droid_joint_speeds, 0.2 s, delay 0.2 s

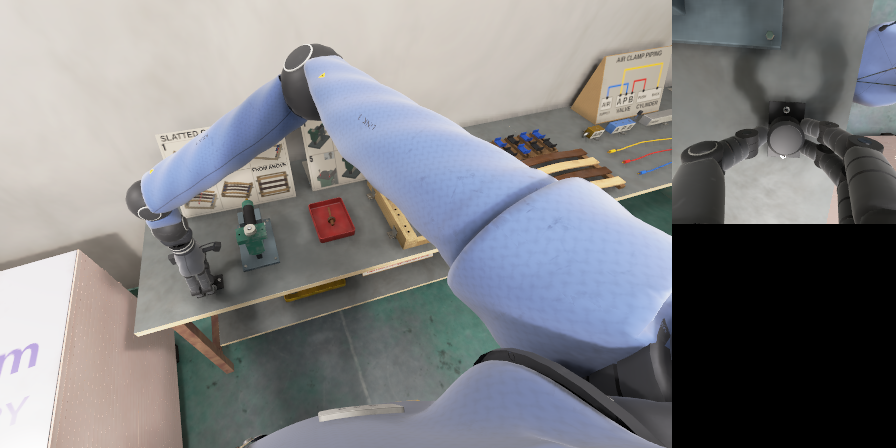R joints 88 -7 -121 83 -59 1 -1, 670 230 31, 0 0 -100, -100 -2 0, 38, tips 0 -31 176, 15 30 178, -15 31 178. Torso joints 845. Base. Head -17 51. Camera 131 -23 855, 60 -18 -78, -29 -96 0

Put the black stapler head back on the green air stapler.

[0.25, 0.04, 0.08, 0.22, -0.07, 0.14, 0.14, 0.85, 0.000, -0.006, 0.003, 0.000, 0.000, 0.000, 0.000, 0.005, 0.003, -0.017, 0.000, 0.000, 0.00, 0.00, 0.00]
